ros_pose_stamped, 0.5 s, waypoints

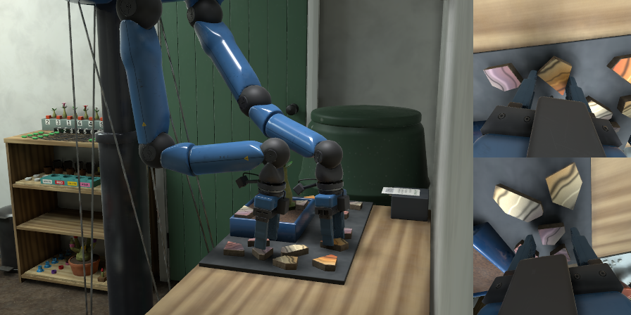R 412 -222 60, -10 1 -100, -10 -100 0, 65. L 561 -94 37, 9 -3 -100, -29 -96 0, 54. Base. Camera 782 -1490 546, -32 92 -20, 94 33 -1
right_pose: {position: {x: 0.4125, y: -0.2216, z: 0.0603}, orientation: {x: -0.998, y: 0.050, z: 0.050, w: 0.000}}
right_gripper: {position: 0.0651}
left_pose: {position: {x: 0.5615, y: -0.0944, z: 0.0367}, orientation: {x: 0.988, y: -0.146, z: 0.048, w: 0.008}}
left_gripper: {position: 0.0541}
base: {forward: 0.0000, left: 0.0000, turn_left: 0.000}

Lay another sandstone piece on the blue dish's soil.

right_pose: {position: {x: 0.4125, y: -0.2217, z: 0.0602}, orientation: {x: -0.998, y: 0.050, z: 0.050, w: 0.001}}
left_pose: {position: {x: 0.5568, y: -0.0713, z: 0.0963}, orientation: {x: 0.981, y: -0.188, z: 0.048, w: 0.010}}
left_gripper: {position: 0.0441}
base: {forward: -0.0002, left: -0.0001, turn_left: 0.000}
